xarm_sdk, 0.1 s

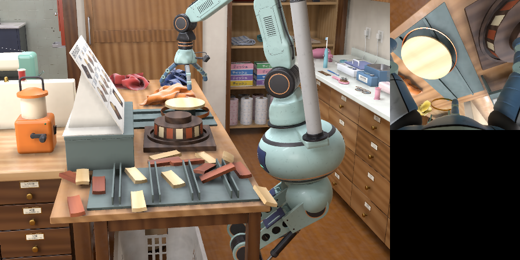R 329 -153 169, 0 1 -100, 79 61 1, 142, tips 0 -105 130, 91 53 132, -91 53 132. Base. Camera 354 1930 633, -3 -95 -30, -100 3 0
arm.set_servo_cartesian([329.3, -153.5, 169.4, 179.5, -0.4, 127.5])
arm.set_gripper_position(850)
arm.move_thumb(0.0, -104.6, 130.2)
arm.move_index(91.3, 53.0, 131.9)
arm.move_middle(-91.3, 53.0, 131.9)
base.move(0.0, 0.0, 0.0)

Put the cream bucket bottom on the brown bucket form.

arm.set_servo_cartesian([331.7, -206.5, 138.4, 180.2, 0.3, 118.0])
arm.move_thumb(0.0, -105.4, 130.6)
arm.move_index(91.5, 53.2, 131.7)
arm.move_middle(-91.5, 53.2, 131.7)
